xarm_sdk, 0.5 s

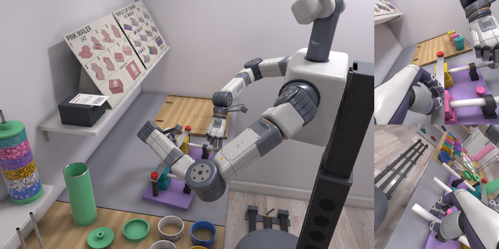R 359 14 82, -2 0 -100, -14 99 0, 9, tips 17 35 124, 26 59 125, 6 59 125, -10 43 56, -22 41 51. L 512 151 124, -23 -30 -93, -42 89 -18, 4, tips 14 -37 124, 24 -56 126, 6 -58 126, -10 -41 66, -21 -39 59. Base. Camera 4 1099 861, 37 -78 -50, -90 -43 1
right.set_servo_cartesian([359.1, 14.0, 81.8, 179.7, -1.1, -172.0])
right.set_gripper_position(77)
right.move_thumb(17.3, 35.4, 123.6)
right.move_index(25.5, 59.2, 125.3)
right.move_middle(6.1, 59.0, 124.8)
right.move_ring(-10.2, 43.0, 55.7)
right.move_little(-22.1, 41.4, 50.6)
left.set_servo_cartesian([511.8, 151.4, 124.1, -168.8, -19.0, -158.5])
left.set_gripper_position(39)
left.move_thumb(14.4, -37.3, 123.6)
left.move_index(23.7, -55.9, 125.7)
left.move_middle(6.1, -57.5, 125.6)
left.move_ring(-9.9, -40.6, 65.8)
left.move_little(-21.2, -39.2, 59.3)
base.move(0.0, 0.0, 0.0)

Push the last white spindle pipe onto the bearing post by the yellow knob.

right.set_servo_cartesian([376.9, 15.5, 80.6, 179.8, -0.6, -172.3])
right.set_gripper_position(0)
right.move_thumb(22.5, 78.4, 96.6)
right.move_index(19.6, 35.3, 113.4)
right.move_middle(4.8, 37.1, 112.5)
right.move_ring(-10.4, 42.7, 55.7)
right.move_little(-21.7, 41.4, 50.5)
left.set_servo_cartesian([511.4, 154.2, 106.5, -169.6, -19.8, -158.4])
left.set_gripper_position(148)
left.move_thumb(10.4, -24.3, 126.6)
left.move_index(23.7, -55.8, 125.7)
left.move_middle(6.1, -55.8, 125.7)
left.move_ring(-10.0, -40.6, 66.2)
left.move_little(-20.7, -39.3, 59.2)
base.move(0.0, 0.1, 0.0)
